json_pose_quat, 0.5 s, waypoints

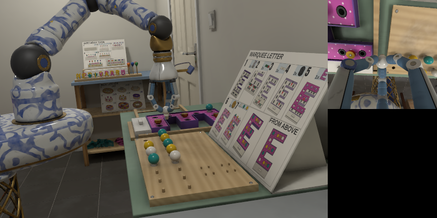R 414 -173 86, -1 0 -100, -76 -65 1, 18, tips 0 -17 145, 15 8 145, -15 9 145. Base. Camera -128 -1035 304, 51 83 -21, 84 -54 -7
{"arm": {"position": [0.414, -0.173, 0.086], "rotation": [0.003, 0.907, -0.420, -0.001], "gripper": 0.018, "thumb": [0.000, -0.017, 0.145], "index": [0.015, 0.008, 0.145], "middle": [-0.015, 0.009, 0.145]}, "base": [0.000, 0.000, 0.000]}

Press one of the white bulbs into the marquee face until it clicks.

{"arm": {"position": [0.570, -0.087, 0.079], "rotation": [0.000, 0.907, -0.420, 0.001], "gripper": 0.003, "thumb": [0.000, 0.001, 0.135], "index": [-0.006, -0.005, 0.131], "middle": [0.008, -0.005, 0.130]}}
